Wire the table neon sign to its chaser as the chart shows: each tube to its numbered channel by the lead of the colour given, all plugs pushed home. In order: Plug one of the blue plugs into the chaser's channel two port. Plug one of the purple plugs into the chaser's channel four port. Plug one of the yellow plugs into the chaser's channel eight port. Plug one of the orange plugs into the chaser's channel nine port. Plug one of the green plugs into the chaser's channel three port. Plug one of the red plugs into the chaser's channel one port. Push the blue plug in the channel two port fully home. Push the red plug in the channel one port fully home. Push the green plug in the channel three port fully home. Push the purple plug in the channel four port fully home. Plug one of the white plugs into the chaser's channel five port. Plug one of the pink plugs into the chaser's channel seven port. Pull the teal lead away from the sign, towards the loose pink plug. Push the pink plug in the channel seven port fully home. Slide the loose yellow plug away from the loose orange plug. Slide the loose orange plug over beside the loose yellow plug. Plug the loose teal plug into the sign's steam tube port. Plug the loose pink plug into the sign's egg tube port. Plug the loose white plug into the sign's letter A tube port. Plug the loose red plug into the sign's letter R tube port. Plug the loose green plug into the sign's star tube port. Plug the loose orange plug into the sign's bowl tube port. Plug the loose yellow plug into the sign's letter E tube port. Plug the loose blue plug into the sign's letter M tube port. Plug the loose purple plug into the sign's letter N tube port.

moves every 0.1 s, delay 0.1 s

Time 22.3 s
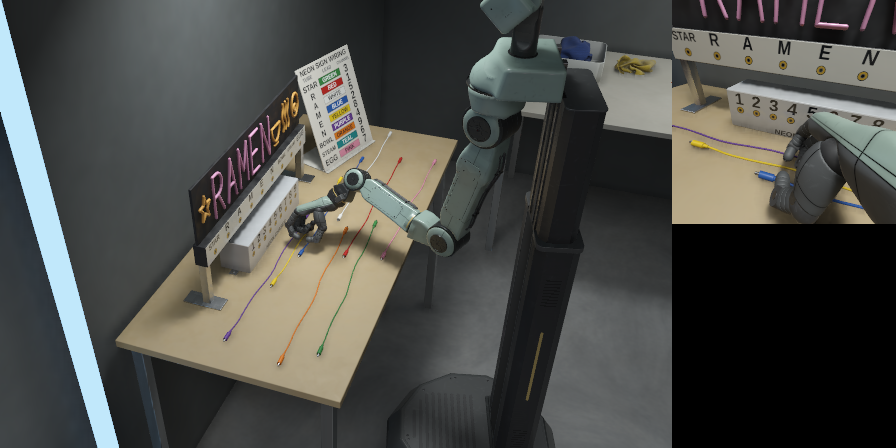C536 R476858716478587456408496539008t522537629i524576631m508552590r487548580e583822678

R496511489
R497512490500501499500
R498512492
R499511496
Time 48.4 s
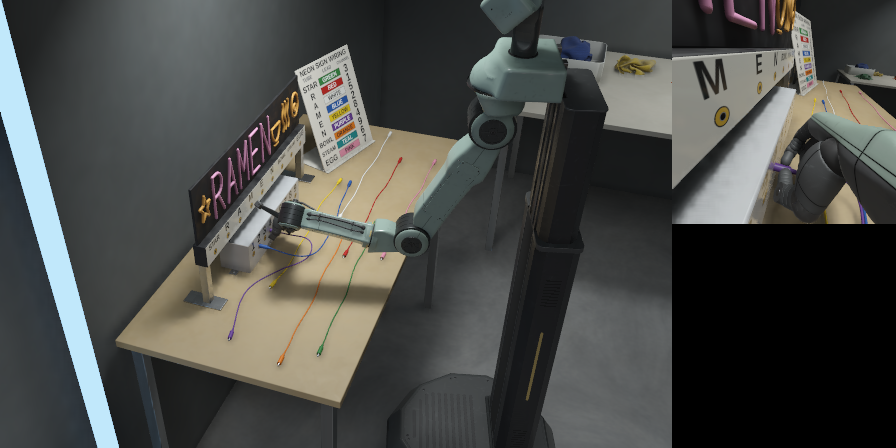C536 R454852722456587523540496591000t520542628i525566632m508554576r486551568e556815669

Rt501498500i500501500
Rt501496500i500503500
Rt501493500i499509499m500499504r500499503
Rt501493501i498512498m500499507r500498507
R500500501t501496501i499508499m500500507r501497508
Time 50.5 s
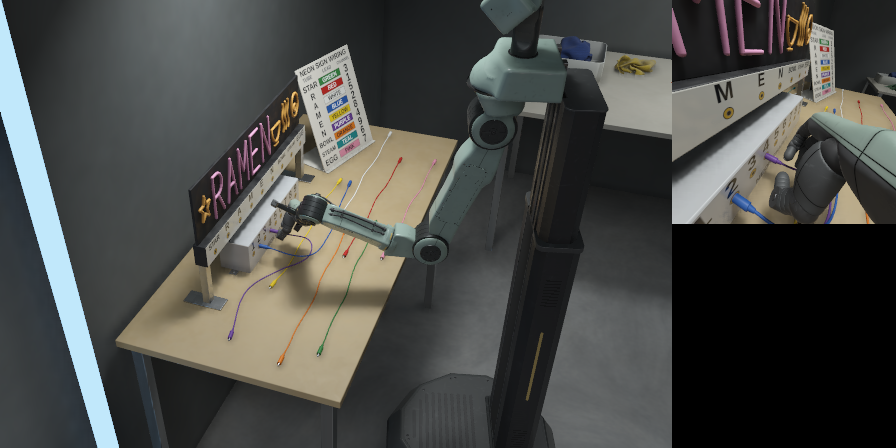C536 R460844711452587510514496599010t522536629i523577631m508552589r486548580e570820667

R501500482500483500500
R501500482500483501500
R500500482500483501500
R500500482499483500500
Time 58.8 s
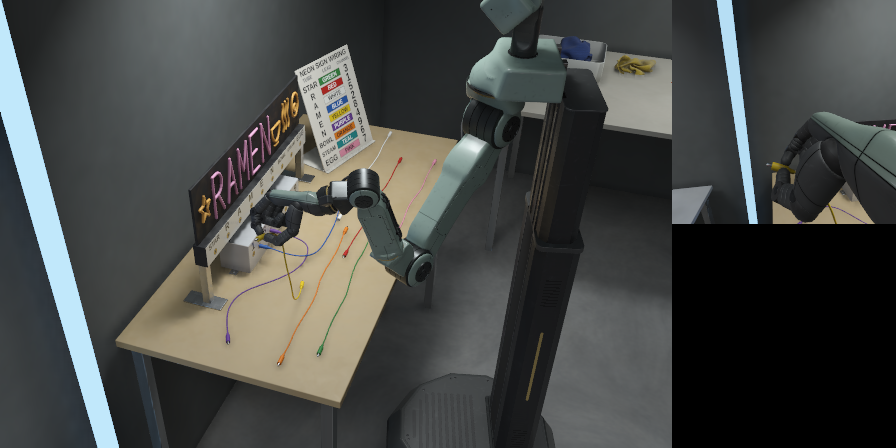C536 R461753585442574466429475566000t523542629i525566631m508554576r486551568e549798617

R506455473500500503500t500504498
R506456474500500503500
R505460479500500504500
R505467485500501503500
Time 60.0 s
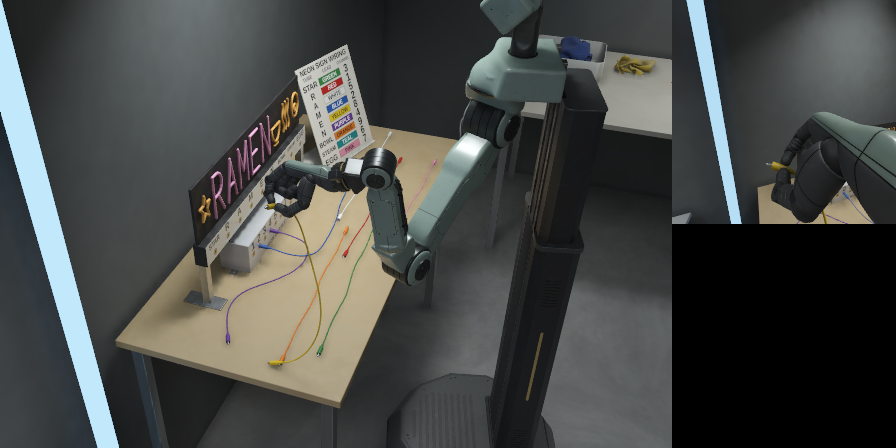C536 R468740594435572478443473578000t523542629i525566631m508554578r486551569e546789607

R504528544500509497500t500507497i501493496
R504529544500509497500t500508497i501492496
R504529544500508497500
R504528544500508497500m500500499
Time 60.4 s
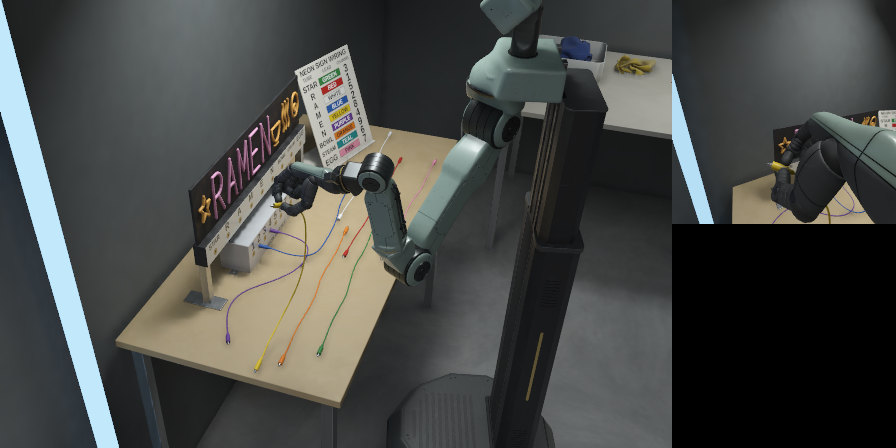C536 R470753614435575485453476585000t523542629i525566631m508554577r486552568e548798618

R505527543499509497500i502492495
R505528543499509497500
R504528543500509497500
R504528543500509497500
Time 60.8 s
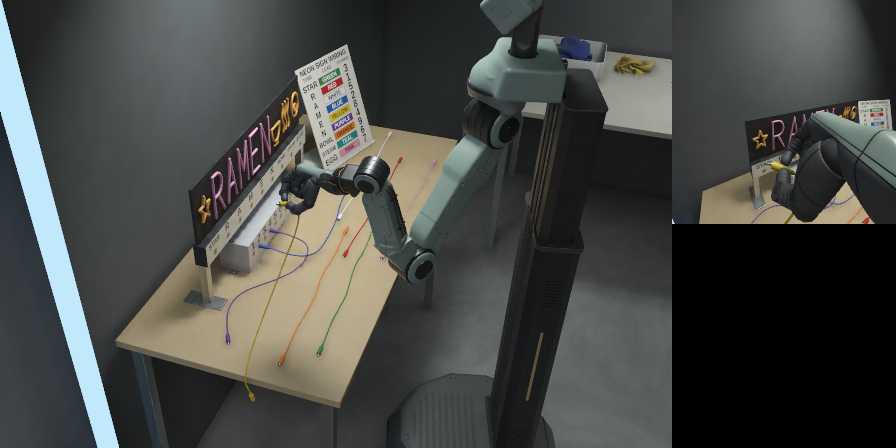C536 R472766633437577492463479590000t523542629i525566632m508554576r486552568e552807631

R505528543499509497500
R505528543499509497500t501507497i501493496
R504528543499508498500i501492495
R504528544499508498500
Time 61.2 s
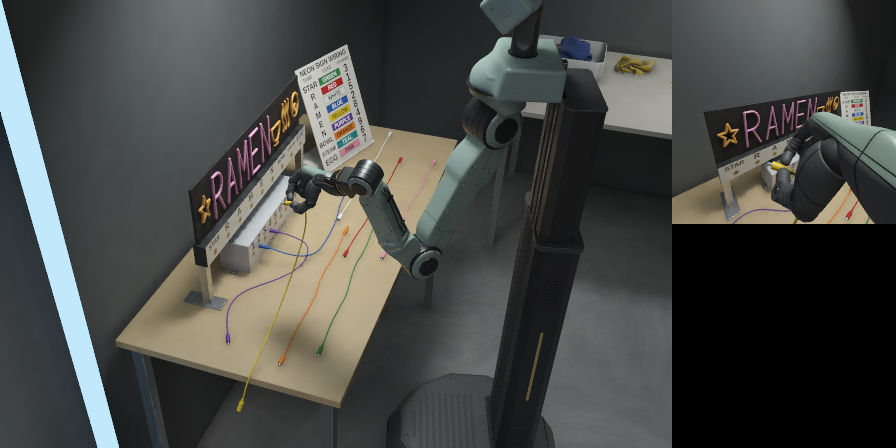C536 R473778653440580499474482595000t523542629i525566632m508554576r486552568e558814643

R505528544499509497500i501493496
R505528543499509498500i501492495
R505528543499508498500
R505528543499508498500
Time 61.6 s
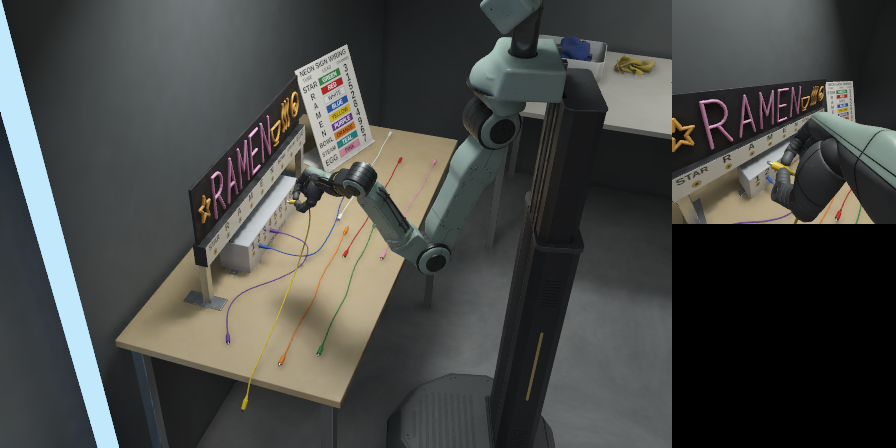C536 R475791673442582504485485598000t523542629i525566631m508554576r486552568e566819654

R504528543499509498500
R504528543499509498500
R504528543499509498500
R504528543499509498500
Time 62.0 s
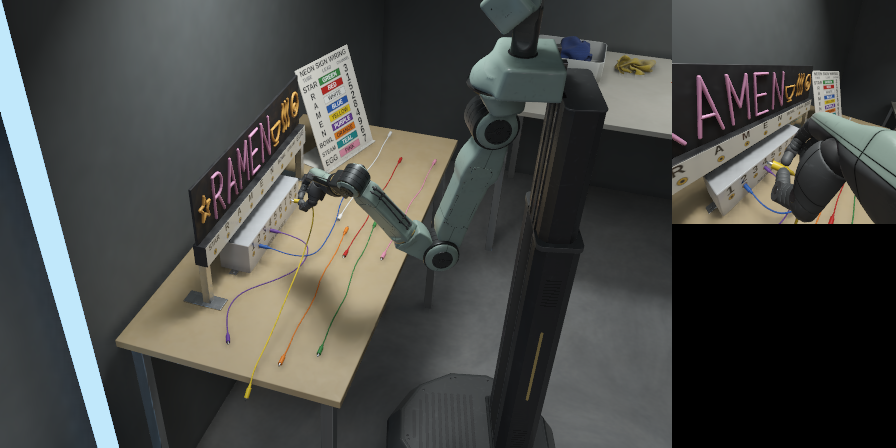C536 R477804692446584509497488599000t523542629i525566631m508554576r486552568e574821661

R505527543499508498500
R505528544499508498500
R504528544499509499500
R504528543498509499500
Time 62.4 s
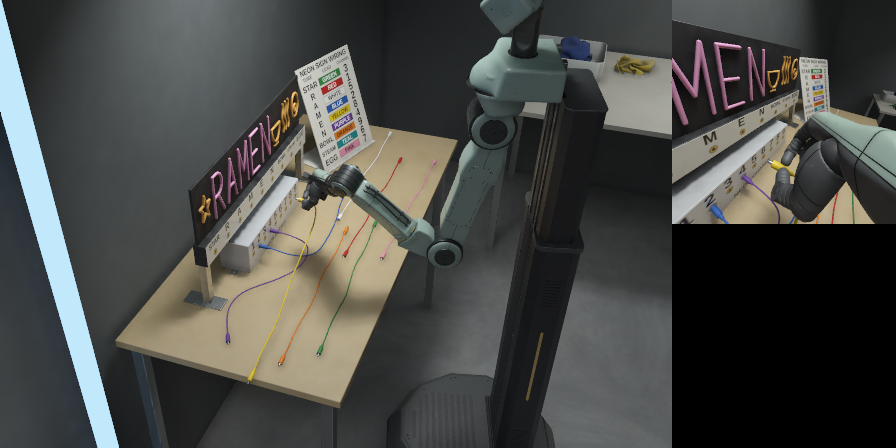C536 R479817712450585513509490599000t523542629i525566631m508554576r486552568e579822666

R504528543498508499500
R504527544499508499500
R503527543499509499500
R503527542499509499500
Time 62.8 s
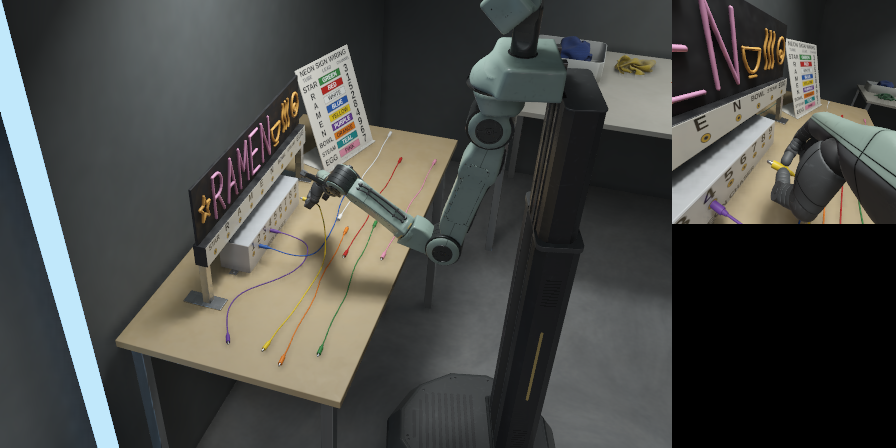C536 R481829732453587516522494597000t523542629i525566631m508554576r486552568e579822669

R503528543498508499500
R503526540498508498500
R502515524
R500504507
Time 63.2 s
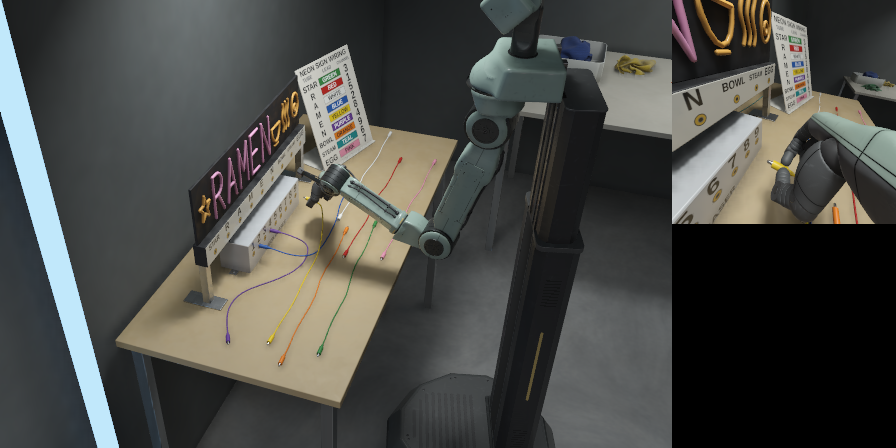C536 R483841749457589518533496594000t523542629i525566631m508554576r486552568e576821674

Rt500506497i502493496
R499498499t499504498i501496497
R499499501501501500500t499503498m500500501r500500501
R500500501m500500502r500499501
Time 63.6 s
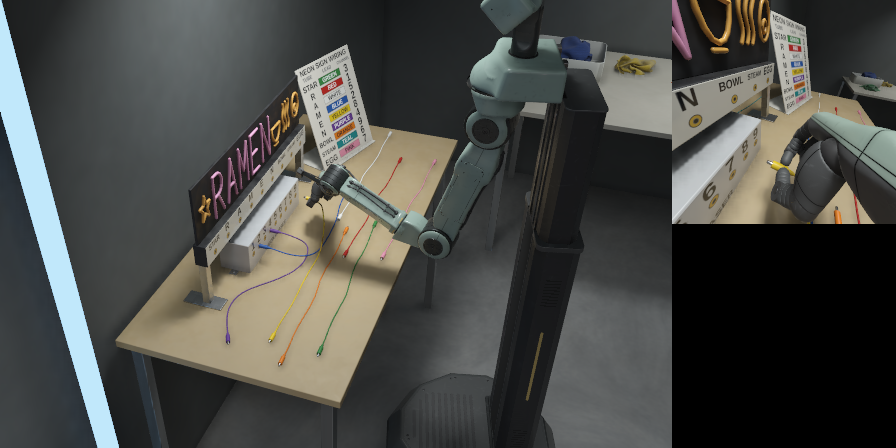C536 R483841750457588519533496594000t523542629i525566631m508554576r486552568e575821675

R500500500r500499502
Ri501496498m500500502
R498506506500501500500
R496517518499503500500
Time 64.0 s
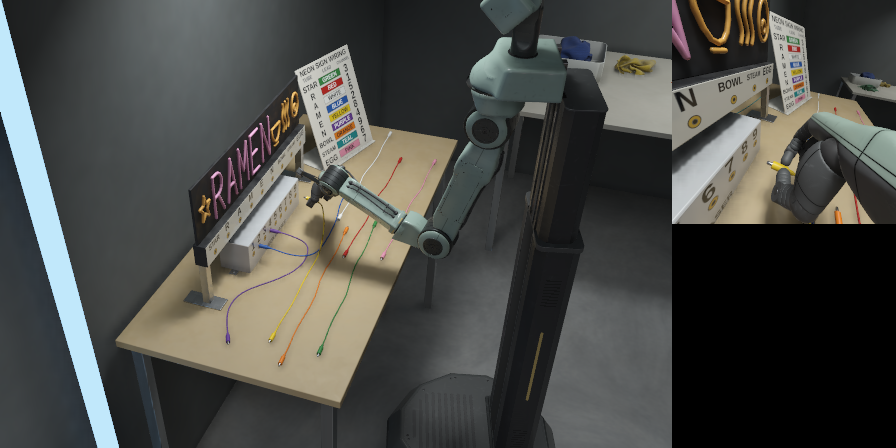C536 R483842750457588520534495594000t522541629i525566631m508554578r486551569e575821675

R493522523499503500500
R490521518499502500500t500504499
R490516510t500505498i500495497m500500499
R493509504t501506498i501494497r500500499
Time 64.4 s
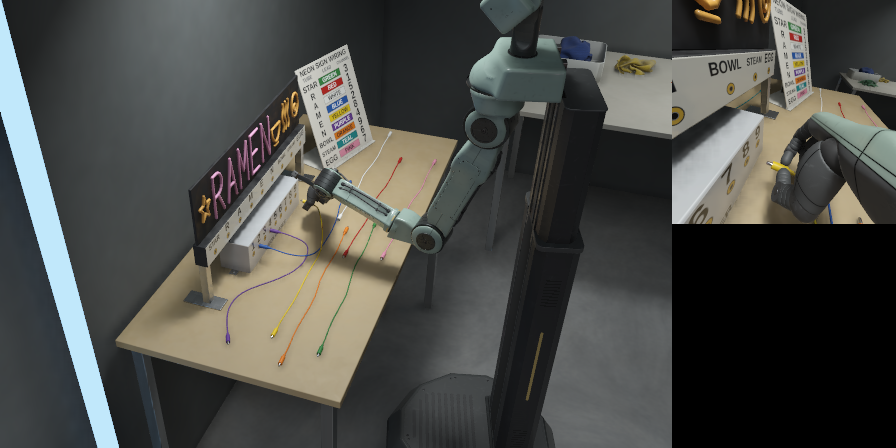C536 R479851758458589520537497593000t522542629i525566631m508554578r486551570e571820678

R496504501m500500498r500501498
hold
Rt500503499i500496498
R501500501500501500500m500500501r500499501
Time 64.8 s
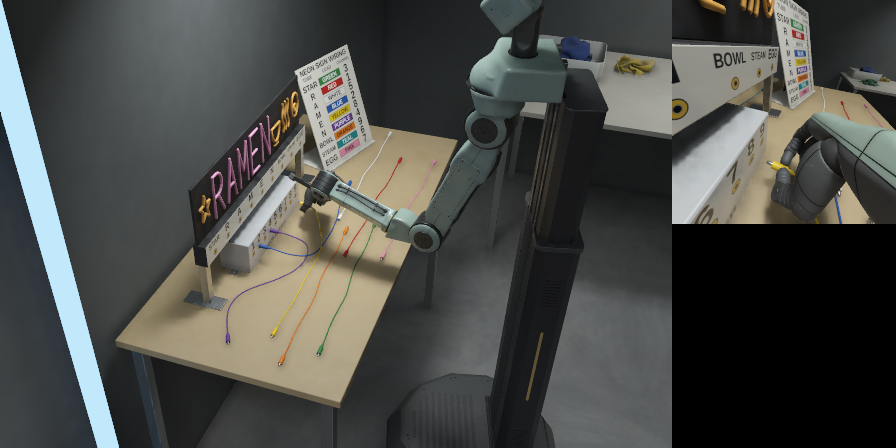C536 R478852759458589520537497593000t523542629i525566631m508554576r486552568e569819679

hold
R500500500500500500500m500500502r500499502
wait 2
R500500499
hold
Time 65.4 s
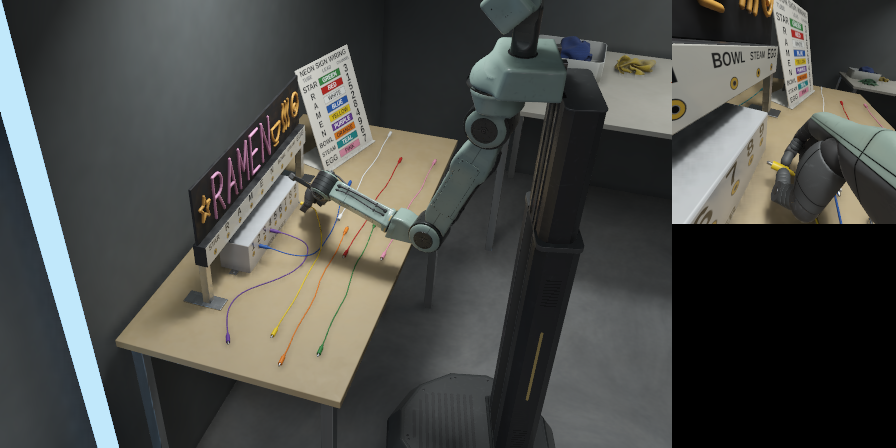C536 R478853759459589520538497592000t523542629i525566631m508553578r486551570e569819679

R499500499
hold
hold
R497500501500499499500
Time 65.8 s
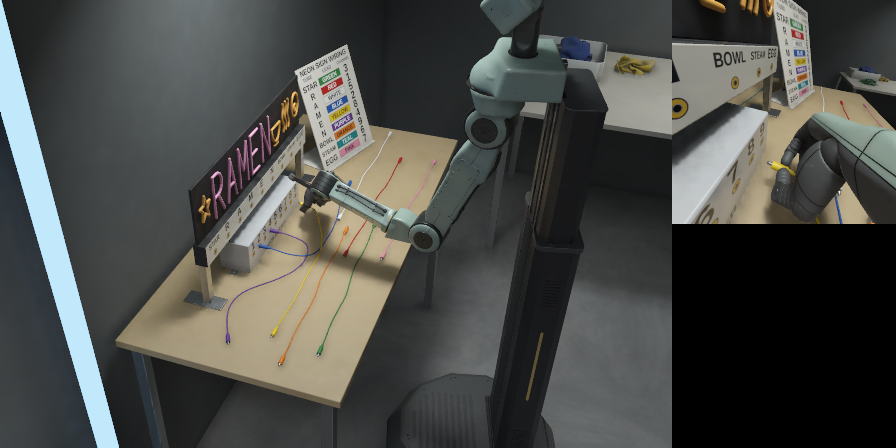C536 R478853759459589520538497592000t523542629i525566631m508553578r486551570e569819679

R494500502500497499500
R490500503499496498500
R488501504499496498500
R489500505499497499500
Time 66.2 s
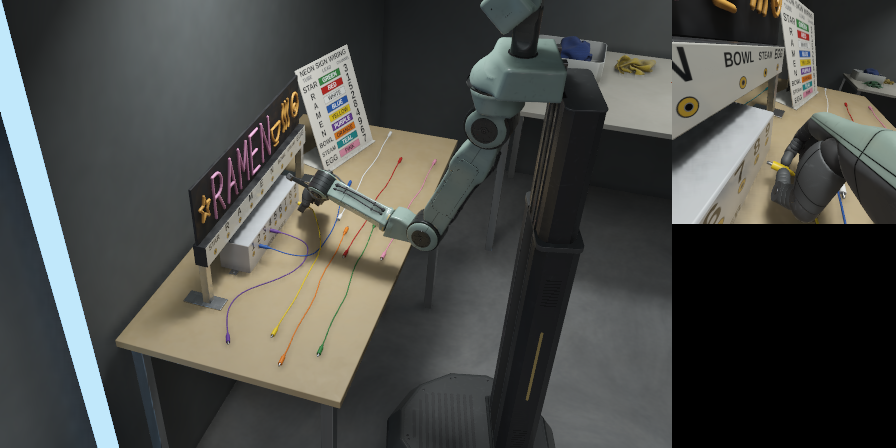C536 R475853760460590518534496594000t523542629i525566631m508553578r486551570e567818680

R493501503
R495499502
R496498501
R498498501
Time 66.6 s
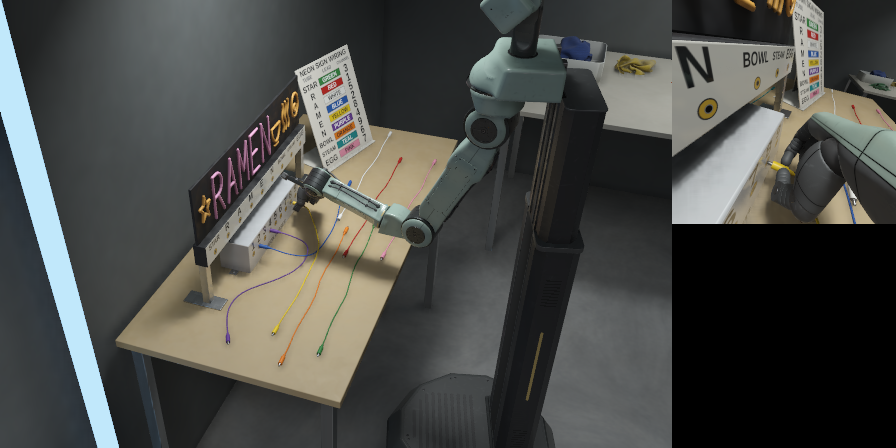C536 R471853761460590516532497595000t523542629i525566631m508553578r486551570e564817682

R498498500t500504498i501495497
Rt501505498m500500499r500501499
Rt501506497i501494496m500500498r500501498
Rt501507497i501493496
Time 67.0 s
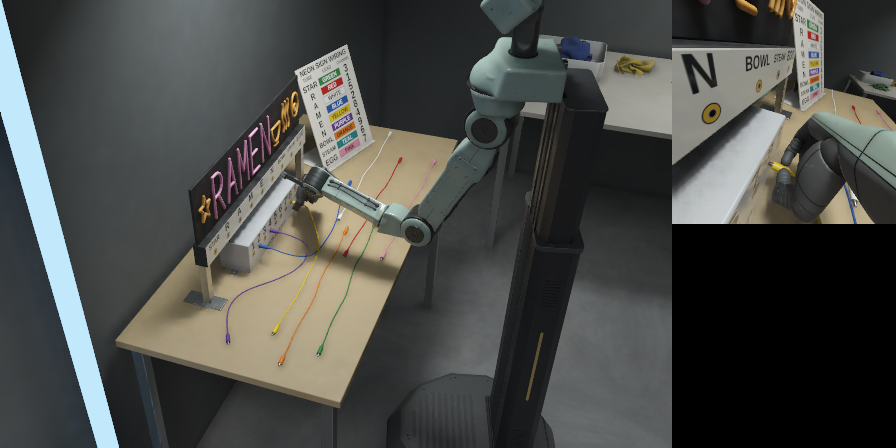C536 R471852761460590516532497595000t522541629i525566631m508553578r486551570e563816682

Ri502492496
Rt502508496i502492495
hold
R499500500m500501499
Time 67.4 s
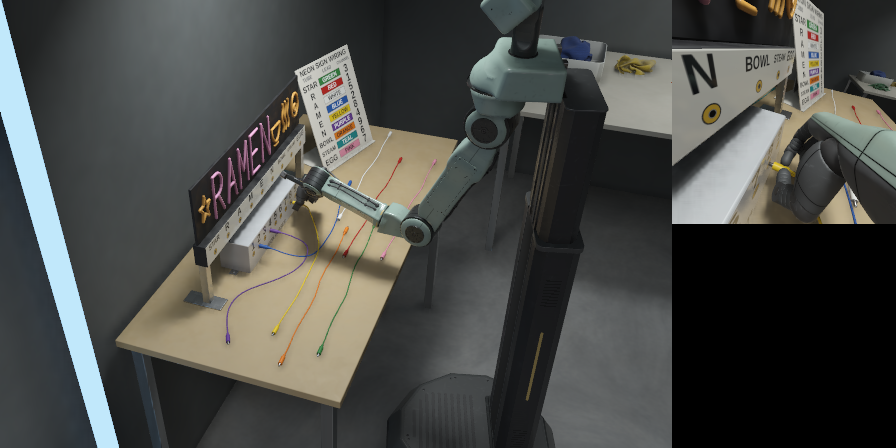C536 R471852761460590517532497595000t522542629i525566631m508553576r486552568e563816682

Rt502510495i501490494m500501500
Rt503517492i503484490m500500501r500500501
R498500500t504520490i504482488
R496500501t504519490i504482489m500500499r500500499
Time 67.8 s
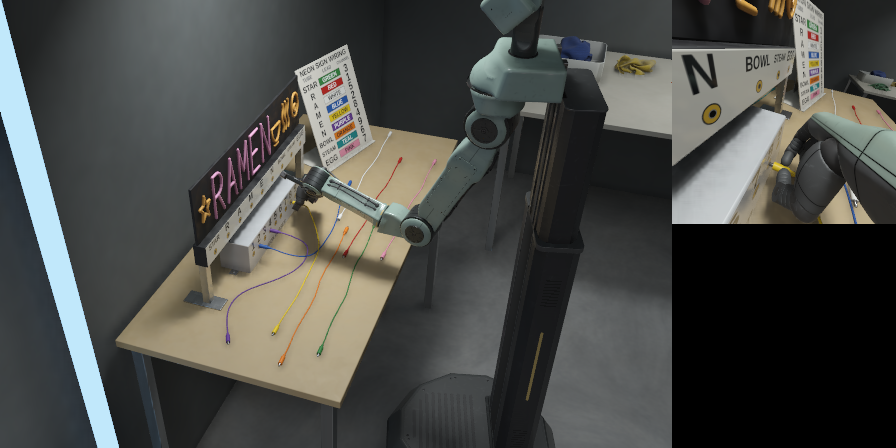C536 R471852761460590517532497595000t522542629i525566631m508554576r486552568e563816682

R494500502t504521489i504481487m500500499r500500499
R493500502
R491499502
R490499503
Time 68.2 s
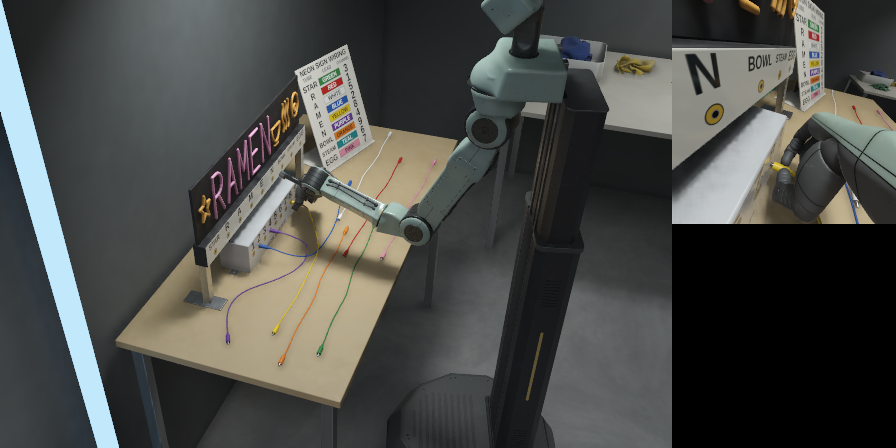C536 R470853762460590516532497595000t521542629i525566632m508554576r486552568e562816683

R490498503
R491498502
hold
R496499500
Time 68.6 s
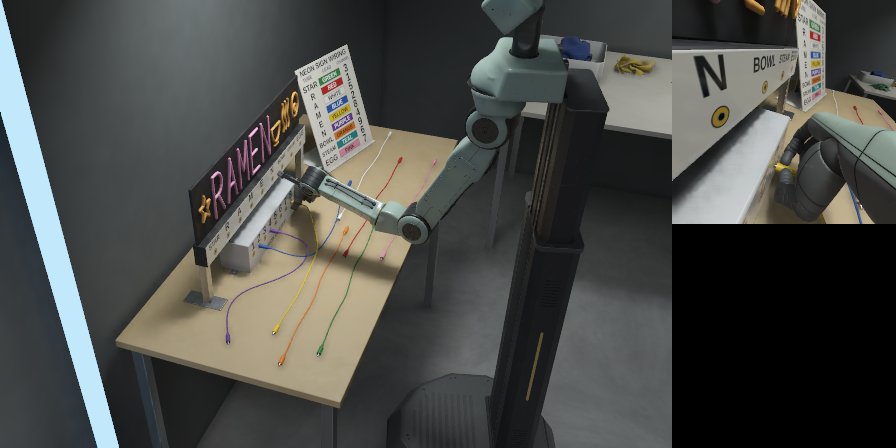C536 R468853762460590517532497595000t519543629i525567632m508554576r486552568e561815684

R499499499
hold
hold
R500499500
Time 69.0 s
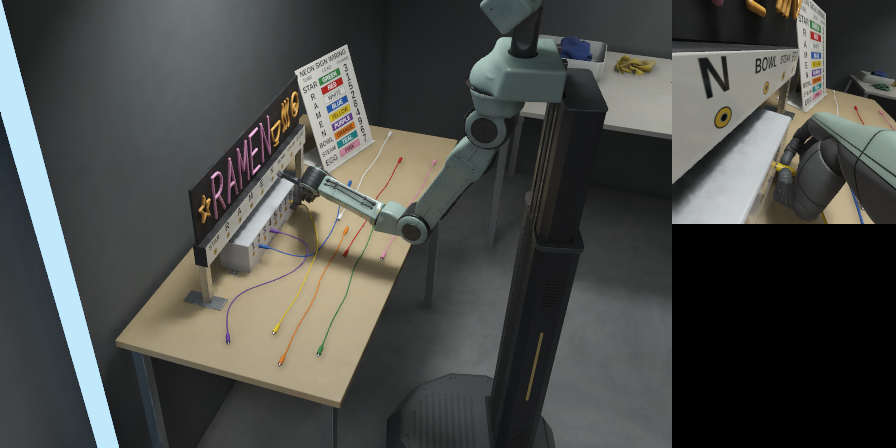C536 R468853762460590517532497595000t520543629i525567632m508554576r486552568e561815683

hold
R499499500
Rt506519489i504479485
R497499500
R496499501
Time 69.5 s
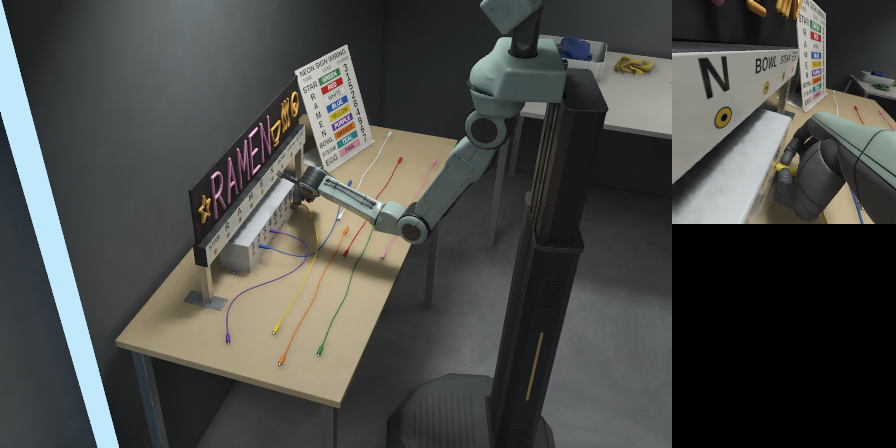C536 R468852762460590516532497595000t520543629i525567632m508554576r486552568e561815683

R494499501
R493499501
R494499501
hold
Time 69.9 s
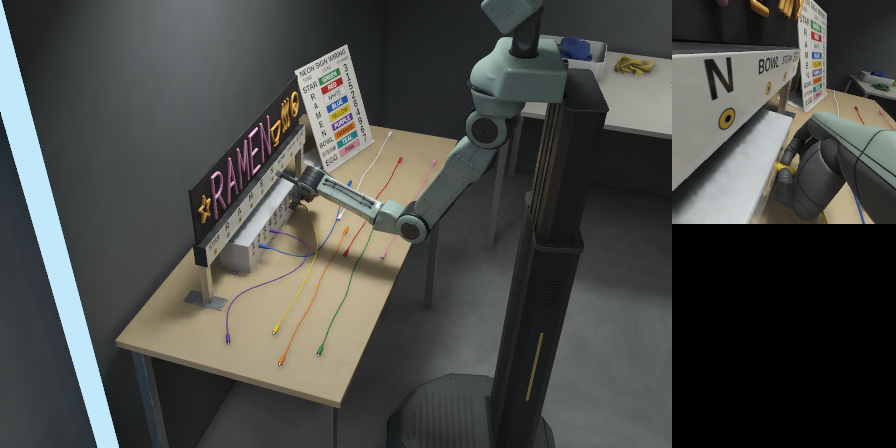C536 R467852762460590517532497595000t521543629i525566632m508554576r486552568e560815684

hold
R497499500t505514493i503485490
R500500500t502504498i501495497
R500500500t500499500i500501500
R500500500500500499500
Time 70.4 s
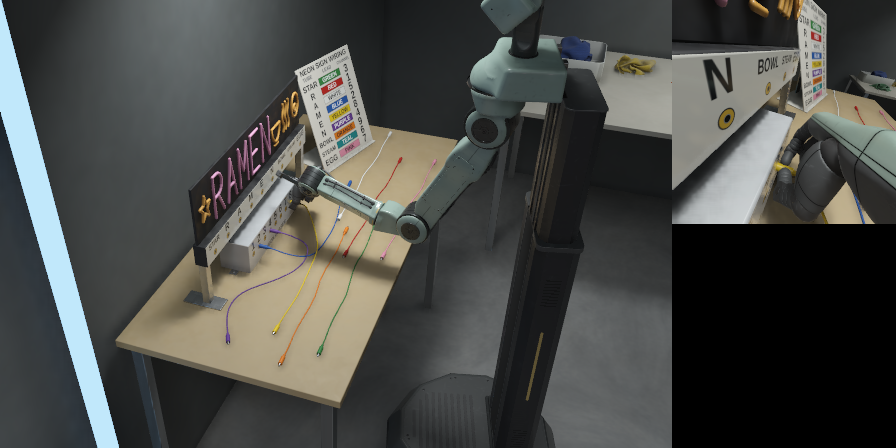C536 R467852762460590517532497595000t521543629i525567632m508554576r486552568e560815684

Rt500499500i500501500
Rt500498500i500501500
Rt500496500i500504500
Rt500492500i498510499m500499504r500498504
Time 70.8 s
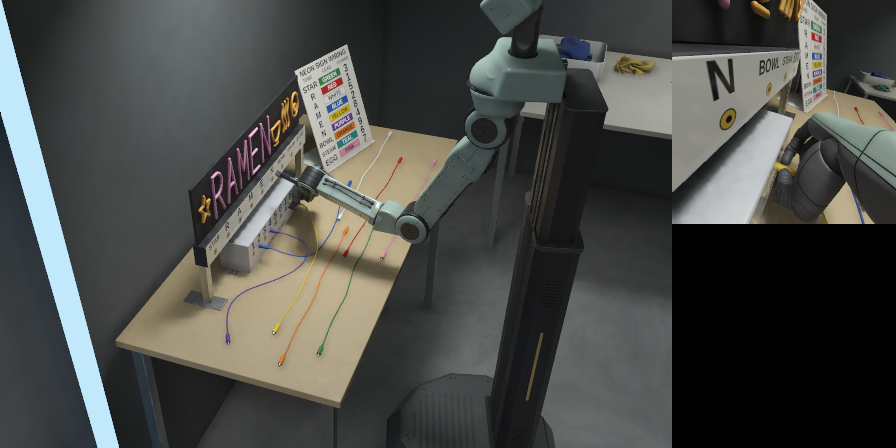C536 R467852762460590517532497595000t521541629i525568632m508554576r486552568e560815684

Rt501494500i499508499m500498508r500497507
Rt501498500i499504499m500498509r500497508
Rt501501500m500500507r500499507
Rt501502500m500501506r500500505
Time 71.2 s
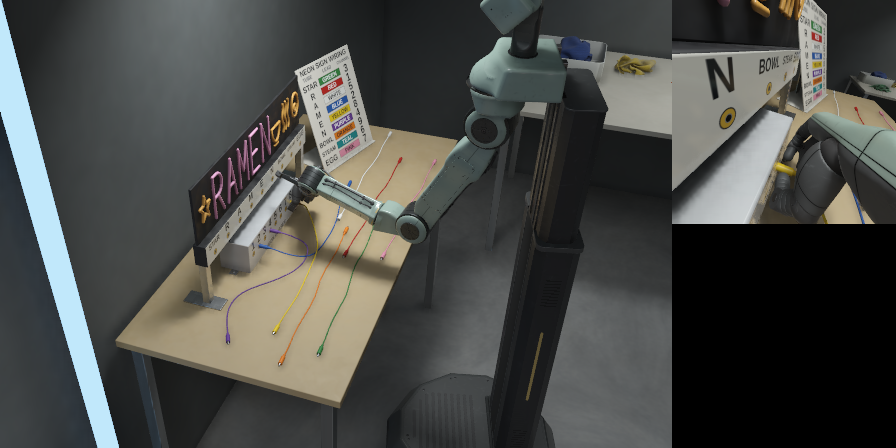C536 R467852762461590517532497595010t521535629i524577631m508552583r486548574e560815684

Rt501499500i500502500
R500498500t500497500i499503499r500500502
R500496500i500503499
R500493499t500498500
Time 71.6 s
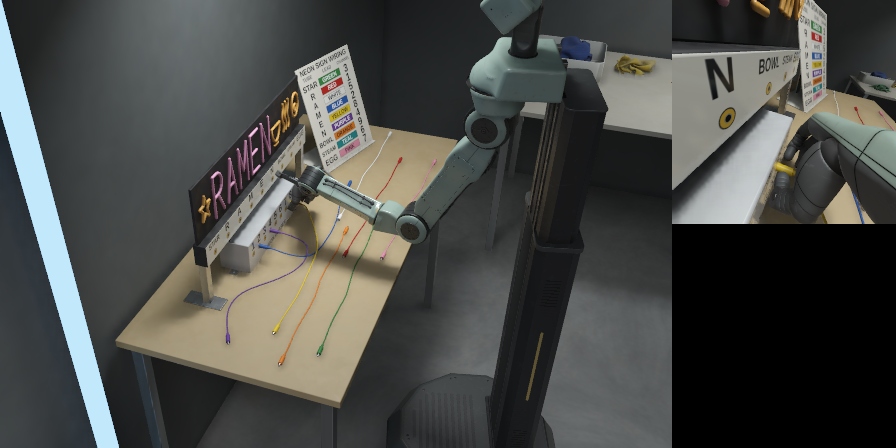C536 R467852762461590517532497595011t522535629i523578631m508553589r486548579e560815684

R502490499
R507488498
R512487496500501500500
R516488493500504500500
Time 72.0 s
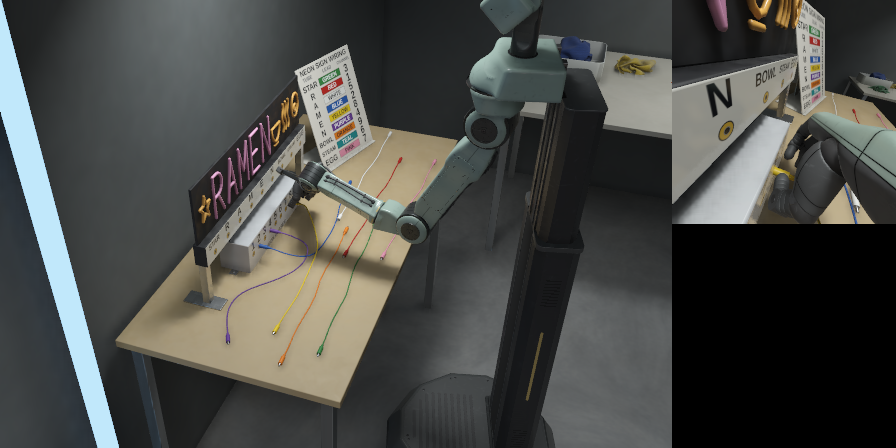C536 R469848762461590517532497595014t522533629i523580630m508553589r486548580e561815683

R519491490500507500500
R519495488501510501500
R517498487501512501500
R515500488500512500500
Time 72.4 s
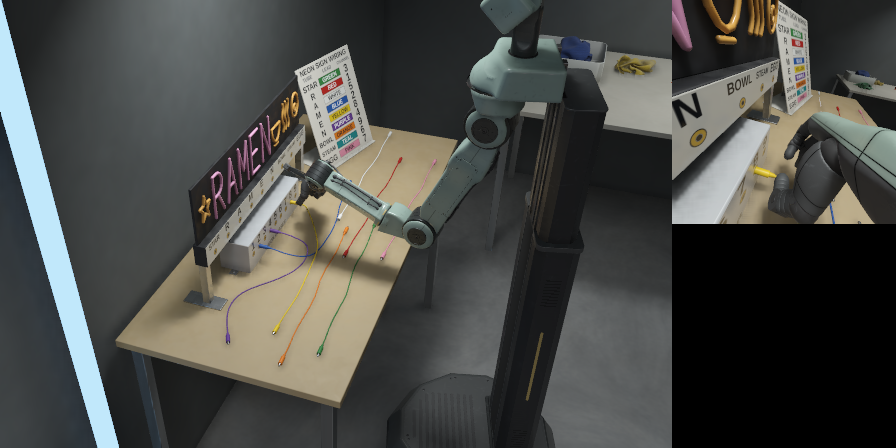C536 R477844758461590521541496591014t522533629i523580630m508553589r486548580e565817680

R513501490500510500500
R509501493500507500500
R505501496500505500500
hold
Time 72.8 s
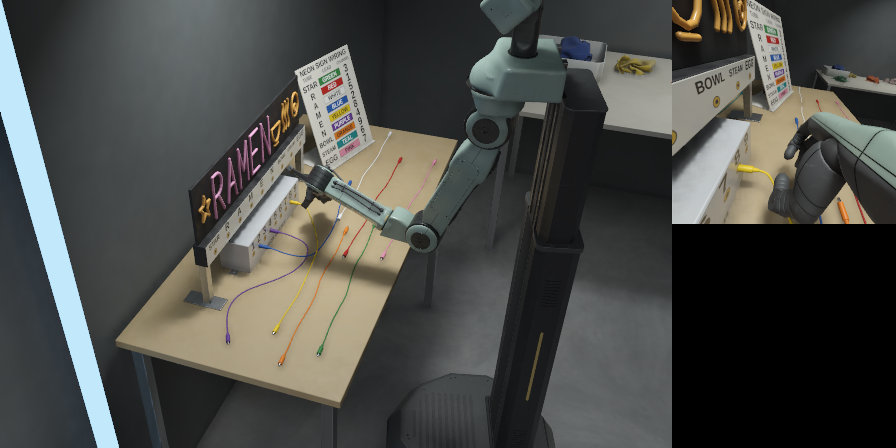C536 R483844754464589527554497584014t522533629i523580630m508553589r486548580e566818678

R499500499
hold
hold
hold
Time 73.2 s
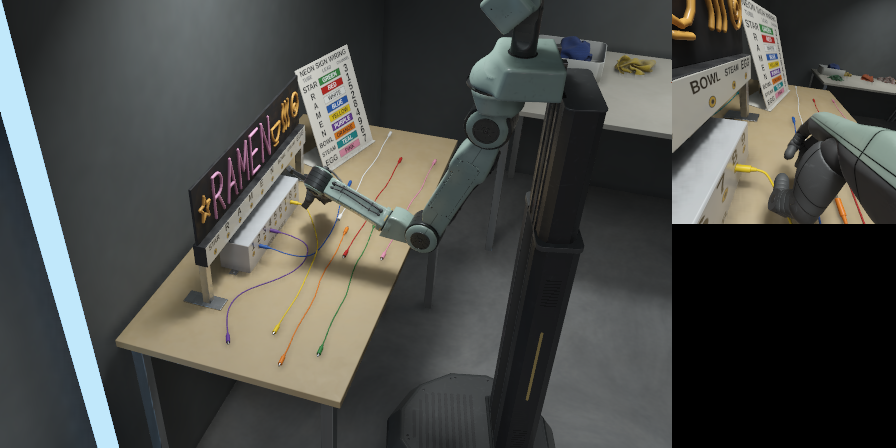C536 R483844753465589528556496583014t522533629i523580630m508553589r486548580e566818678

hold
R501500500
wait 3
R500498501
R500493501e499493501
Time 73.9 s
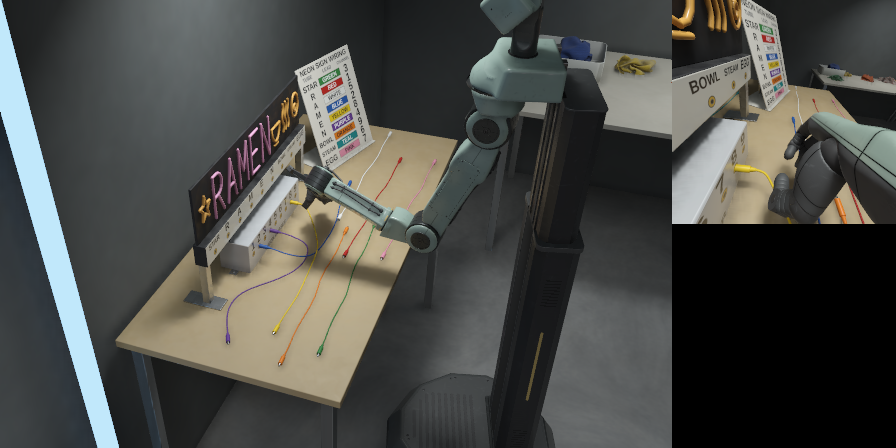C536 R483844753465589528556496583014t522533629i523580630m508553589r486548580e566818678

R500487500e499485500
R500481500e499480500
R501476500e499479501
R501474500e498479501
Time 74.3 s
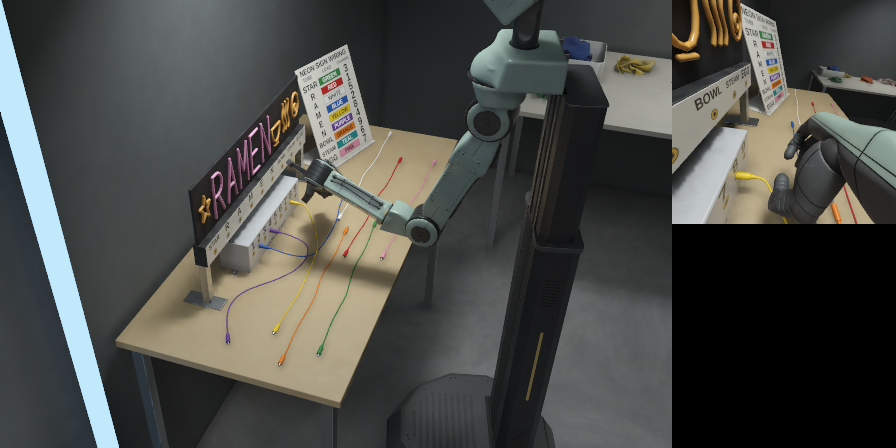C536 R483837754465589528556496583014t522533629i523580630m508553589r486548580e566813678

R500477500e499479501
R500479500e499479500
R500479500e499479500
R500480499e499479500
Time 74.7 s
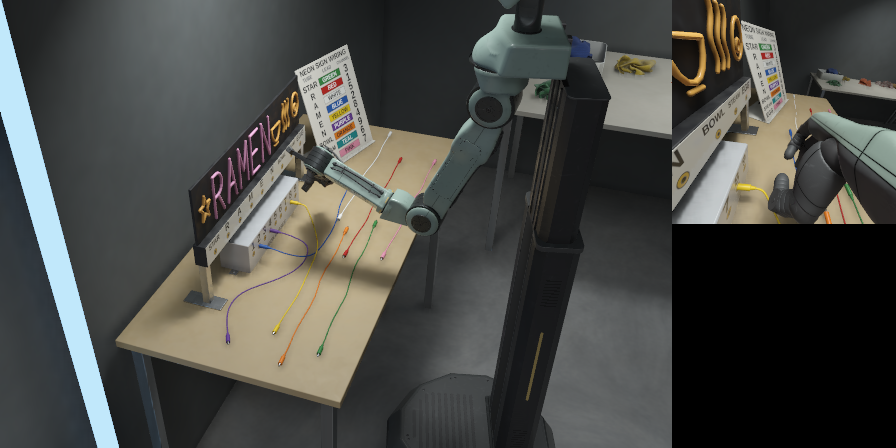C536 R483827754465589528556497583014t522533629i523580630m508553589r486548580e566803678

R500480499e499479500
R500480499e499479500
R500480500e499479500
R500480500e499479500
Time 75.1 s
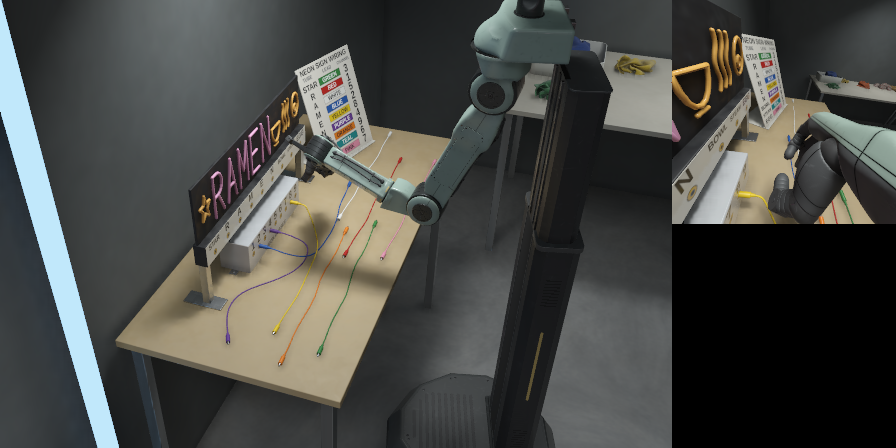C536 R483818753465589528556496583014t522533629i523580630m508553589r486548580e566794678

R500482500e500479500
R500488500e501482500
hold
hold
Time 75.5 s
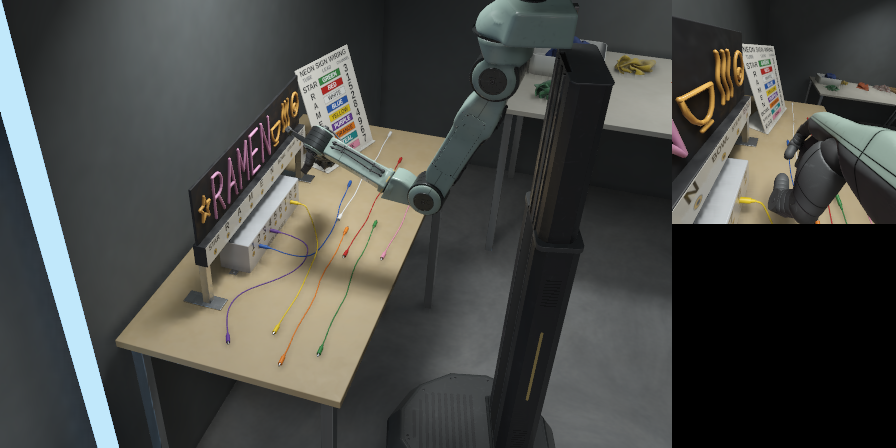C536 R483811753465589528556497583014t522533629i523580630m508553589r486548580e566785678

hold
hold
hold
R502502498500502500500
